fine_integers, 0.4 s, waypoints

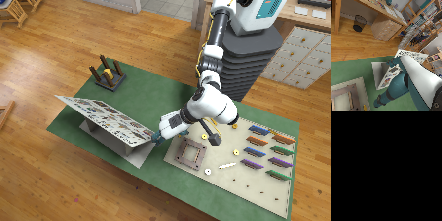R 543 -527 249, -5 -2 -100, 15 -99 1, 96, tips 15 -12 123, 24 106 124, 6 106 125, -10 40 66, -22 39 59. Base. Camera 733 -559 823, -47 4 -88, 16 99 -4
54257,-52749,24933,31189,2371,-821,9600,1499,-1213,12303,2363,10577,12428,623,10633,12522,-1000,4015,6609,-2156,3943,5917,0,0,0

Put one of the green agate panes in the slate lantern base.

54239,-52727,25017,31188,2373,-797,9600,1499,-1189,12296,2350,10594,12456,588,10639,12529,-1007,4011,6559,-2128,3943,5858,-8,79,2525
